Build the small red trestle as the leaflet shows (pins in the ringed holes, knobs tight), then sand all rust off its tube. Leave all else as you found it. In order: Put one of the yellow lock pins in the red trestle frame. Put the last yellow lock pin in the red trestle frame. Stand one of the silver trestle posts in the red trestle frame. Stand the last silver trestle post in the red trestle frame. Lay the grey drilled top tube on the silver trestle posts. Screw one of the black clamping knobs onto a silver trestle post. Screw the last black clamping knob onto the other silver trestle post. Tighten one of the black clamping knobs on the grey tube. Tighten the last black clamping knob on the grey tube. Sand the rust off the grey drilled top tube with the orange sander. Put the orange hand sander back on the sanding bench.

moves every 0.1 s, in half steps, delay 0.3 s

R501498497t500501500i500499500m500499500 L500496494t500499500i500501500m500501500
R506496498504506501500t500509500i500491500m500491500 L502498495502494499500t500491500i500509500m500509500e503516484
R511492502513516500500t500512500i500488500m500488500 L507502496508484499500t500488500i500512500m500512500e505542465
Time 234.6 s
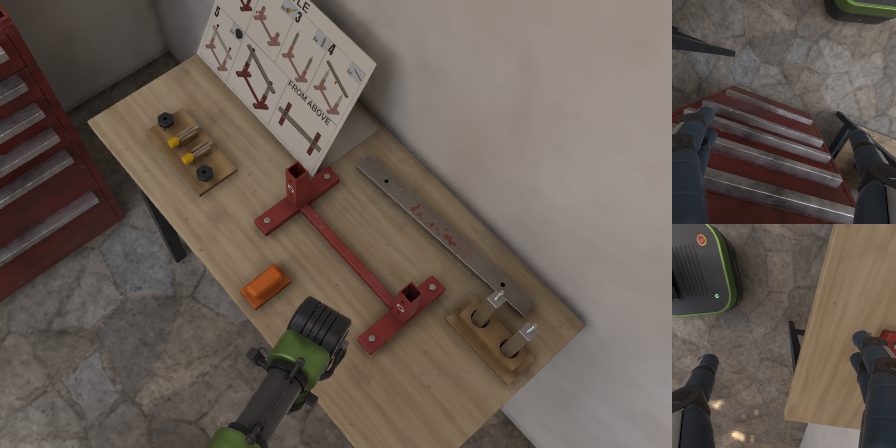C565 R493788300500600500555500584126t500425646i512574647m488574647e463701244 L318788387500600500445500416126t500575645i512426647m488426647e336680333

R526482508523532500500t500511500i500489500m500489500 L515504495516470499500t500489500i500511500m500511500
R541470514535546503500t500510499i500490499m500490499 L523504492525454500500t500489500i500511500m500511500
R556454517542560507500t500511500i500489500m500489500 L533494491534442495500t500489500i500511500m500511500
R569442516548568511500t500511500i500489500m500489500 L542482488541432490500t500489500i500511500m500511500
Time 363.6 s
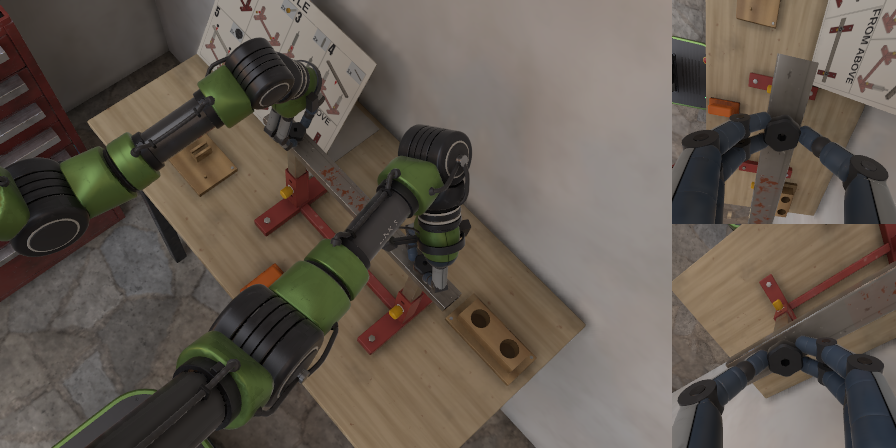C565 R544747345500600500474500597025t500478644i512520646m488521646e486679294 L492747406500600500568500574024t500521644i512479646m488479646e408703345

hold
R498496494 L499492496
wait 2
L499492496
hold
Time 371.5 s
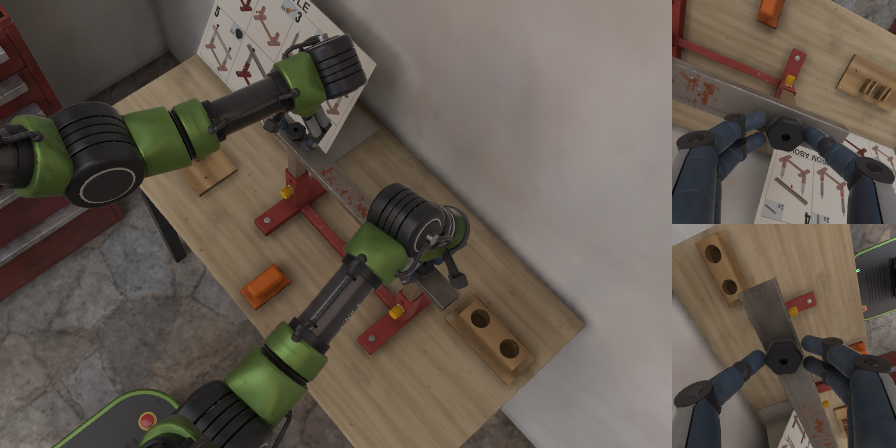C565 R544747345499600499416499446034t500474645i512525646m488526647e472703272 L492747406500600500409500542035t500527645i512474647m488475647e433679356

L495496498500498500500t500501500
hold
hold
R497500499500504500500t500506500i500495500m500495500 L497498497500504500500t500495500i500505500m500505500
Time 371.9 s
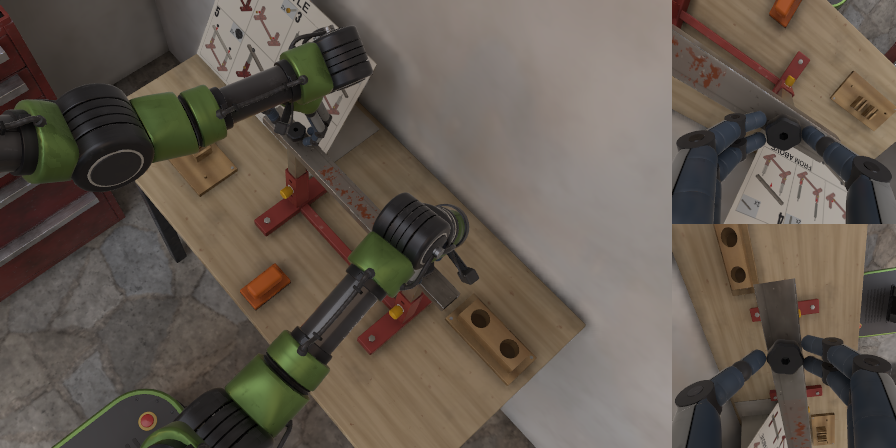C565 R544746346500600500421500438035t500473646i512526646m488526647e472703271 L492746406500600500406500533035t500527646i512474647m488474647e434677357

R497500499500506500500 L499500498500506500500
R497498499500510500500t500506500m500495500 L497500499499508498500t500495500i500505500m500505500
R497498497500516500500t500503499 L497498499499516498500t500498499i500501499m500501499
R497498497500550500500t500510496i500494498m500493497 L497498499499550498500t500491497i500505498m500505498
R497500497500588500500t500516493i500489496m500488495 L499498498500590500500t500485494i500510496m500510496
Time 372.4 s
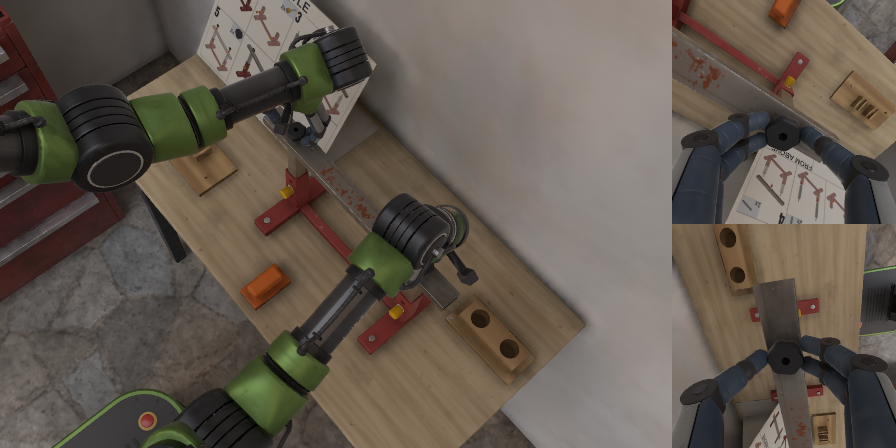C565 R544746346500600500420500440028t500477646i512522647m488522647e472703271 L492746406499600500406500535028t500524646i512478647m488478647e434677357

R497498497500620500500m500488496 L499498498502620499500t500483493i500513496m500512496
R499496498499636498500 L497496497502636499500t500483493m500513496
R499496498499644498500t500516494i500488496m500487496 L495496498502642499500t500483494i500514496m500514496
R499496498499646498500t500517494m500486496 L497496497502644499500
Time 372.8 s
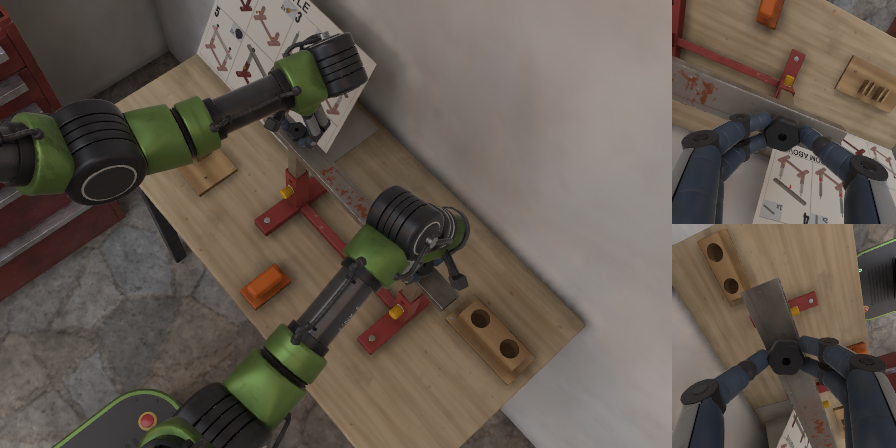C565 R544747345499600500404499472025t500479644i512521646m488521646e472702274 L492747406500600499425501566025t500521644i512479646m488479646e429685353

R499496498497646499500i500487496 L497496499502646499500
R499496498497646499500 L498496501504646499500
R499496498497646499500 L498496501504644499500
R497496497496638499500m500486495 L498496501503638497500
